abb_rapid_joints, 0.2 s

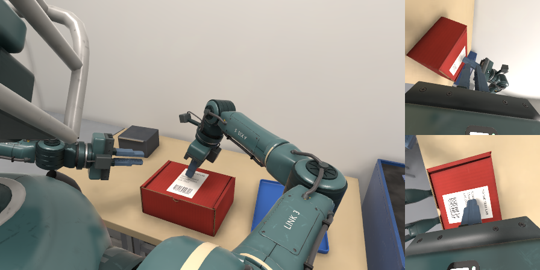R joints 88 17 -83 72 -81 78 -35, 541 8 111, 0 37 -93, 100 -1 0, 0. L joints 101 70 -118 131 -8 -16 10, 474 131 163, 70 -67 -25, 25 -11 96, 11. Torso joints 388. Base. Camera -77 -280 561, 83 34 -44, 39 -92 2
T_ROB_R: MoveAbsJ [88.0,17.3,-82.6,72.4,-81.2,77.9,-35.4], vmax, fine, tool0;
T_ROB_R: g_MoveTo 0.0;
T_ROB_L: MoveAbsJ [101.4,69.9,-117.7,130.8,-8.0,-16.5,9.7], vmax, fine, tool0;
T_ROB_L: g_MoveTo 11.3;
Set_torso [387.7];
Set_base [0.0,0.0,0.0];

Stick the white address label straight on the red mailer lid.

T_ROB_R: MoveAbsJ [87.4,19.2,-83.0,77.5,-82.0,76.8,-32.3], vmax, fine, tool0;
T_ROB_L: MoveAbsJ [102.2,70.3,-118.2,130.5,-7.2,-15.7,9.1], vmax, fine, tool0;
T_ROB_L: g_MoveTo 49.2;
Set_base [0.0,-0.2,0.0];
